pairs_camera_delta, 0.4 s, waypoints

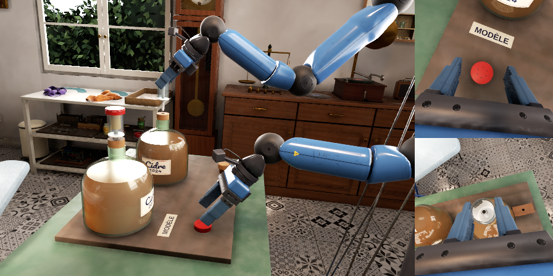R -140 -175 980, -70 63 34, 20 -29 94, 36. L -3 182 784, -68 70 19, -6 -31 95, 71. Base. Camera 483, 5 -95 -31

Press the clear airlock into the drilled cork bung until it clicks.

R: position x=-2 y=+23 z=+8 grip=-10 | L: position x=+0 y=+0 z=+0 | base forward=+0 left=+0 turn_left=+0.0
